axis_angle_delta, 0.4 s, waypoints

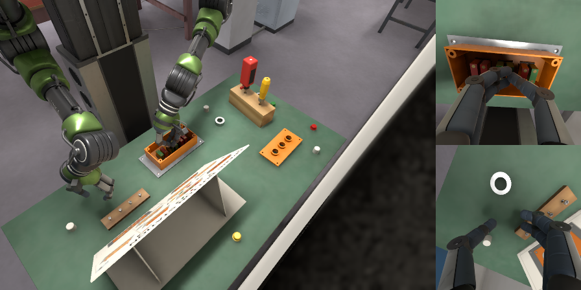R 159 -282 913, 0 0 -100, 70 72 0, 40, tips 0 -29 145, 12 28 146, -12 28 146. L 157 -4 905, 0 -1 -100, 0 -100 1, 0, tips 0 7 145, 12 -4 146, -12 -3 146. Base. Camera 619 -310 1604, -38 47 -79, 73 68 6

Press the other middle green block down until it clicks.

right position: 0.0 0.0 0.0; rotation: 0.31 0.95 -0.06 0.1; gripper: 4.0; thumb: 0.0 -0.1 0.0; index: 0.0 0.0 0.0; middle: 0.0 0.0 0.0
left position: -0.3 0.5 -1.7; rotation: 0.92 0.40 -0.05 0.5; thumb: 0.0 -0.2 0.0; index: 0.0 0.0 0.0; middle: 0.0 0.0 0.0
base: 0.0 0.0 0.0
